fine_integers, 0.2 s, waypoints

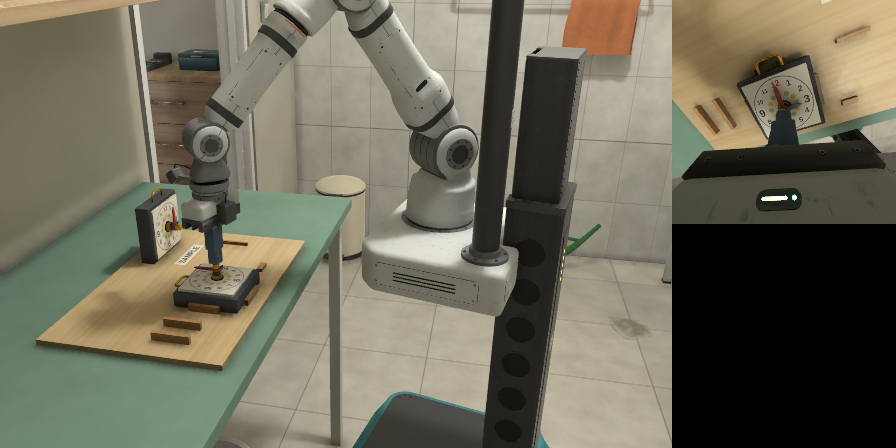R 371 396 93, 0 1 -100, -5 -100 -1, 0. Camera -309 1289 626, 40 -83 -39, -90 -43 -1
37076,39635,9277,-31320,814,16,0

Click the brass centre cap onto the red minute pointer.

37075,39642,8062,-31345,812,52,0
